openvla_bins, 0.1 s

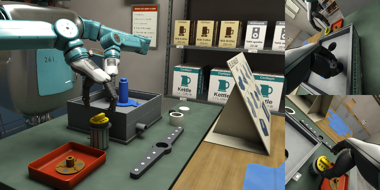R -126 32 692, -3 96 27, 89 15 -44, 68, tips 15 5 124, 23 88 126, 6 88 125. L -129 -7 952, -3 96 27, -21 -27 94, 20, tips 15 -29 124, 24 -63 125, 6 -65 125. Base. Camera 348, 3 -96 -26

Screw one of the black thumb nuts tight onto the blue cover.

128 128 128 128 128 128 180 128 128 128 128 128 128 128 128 128 128 129 128 128 128 128 15 128 128 128 128 128 128 128 128 128 128 128 128
